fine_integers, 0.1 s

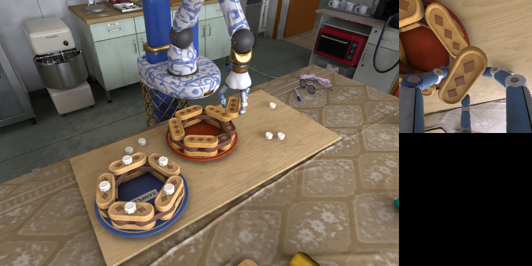R 487 -30 163, -1 0 -100, 74 67 0, 67, tips 0 -43 147, 35 21 146, -35 21 146. Base. Camera 1100 -638 706, -64 45 -62, 58 81 -1
48712,-2950,16331,-12734,-28657,16,6717,0,-4262,14658,3509,2091,14597,-3549,2107,14596,0,0,0

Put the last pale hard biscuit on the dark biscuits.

51365,-7173,15207,-14499,-27901,40,5238,0,-3572,14554,3109,1492,14597,-3149,1508,14596,9,-4,0
